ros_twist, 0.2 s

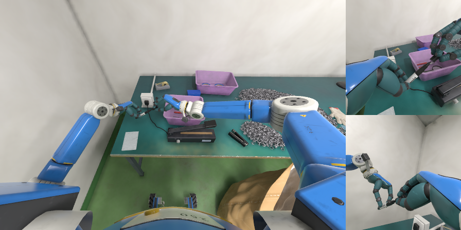R 572 92 312, 1 83 -56, 57 46 68, 5, tips 15 37 124, 21 53 124, 5 59 125. L 571 194 252, 0 -57 -82, -100 0 1, 6, tips 16 -38 122, 19 -58 124, 5 -58 123. Base. Head 0 49. Camera 132 1 754, 66 0 -75, 0 -100 0

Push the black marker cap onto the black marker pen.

right_twist: {linear: {x: 0.000, y: 0.016, z: -0.007}, angular: {x: 0.00, y: -0.04, z: -0.04}}
right_gripper: {position: 0.000}
right_thumb: {thumb_x: 0.000, thumb_y: 0.000, thumb_z: 0.000}
right_index: {index_x: 0.000, index_y: 0.000, index_z: 0.000}
right_middle: {middle_x: 0.000, middle_y: 0.000, middle_z: 0.000}
left_twist: {linear: {x: 0.000, y: 0.000, z: 0.000}, angular: {x: 0.00, y: 0.00, z: 0.00}}
left_gripper: {position: 0.000}
left_thumb: {thumb_x: 0.000, thumb_y: 0.000, thumb_z: 0.000}
left_index: {index_x: 0.000, index_y: 0.000, index_z: 0.000}
left_middle: {middle_x: 0.000, middle_y: 0.000, middle_z: 0.000}
cmd_vel: {linear: {x: 0.000, y: 0.000}, angular: {z: 0.00}}
head: {pan: 0.00, tilt: 0.00}
